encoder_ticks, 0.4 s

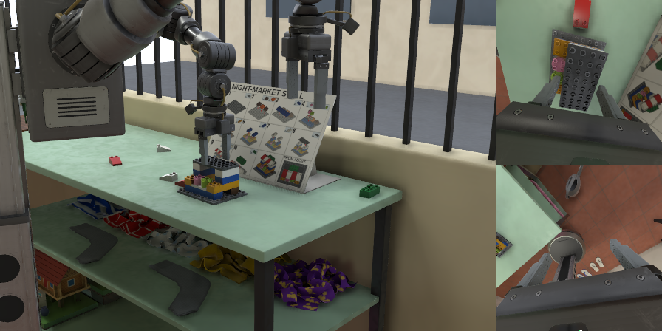R joints 132 40 -116 117 -78 29 163, 459 -292 363, 0 0 -100, 0 -100 0, 110. L joints 93 38 -114 116 -69 -8 101, 446 260 104, 0 0 -100, 91 41 0, 70. Torso joints 767. Base. Camera -44 -1346 560, 33 90 -27, 94 -34 0
3550,2504,723,3381,1162,2376,3900,110,3106,2477,750,3373,1267,1960,3198,70,767,0,0,2048

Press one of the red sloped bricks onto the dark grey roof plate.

3552,2502,724,3379,1161,2378,3899,110,3172,2492,750,3443,1247,2000,3092,70,765,0,0,2048
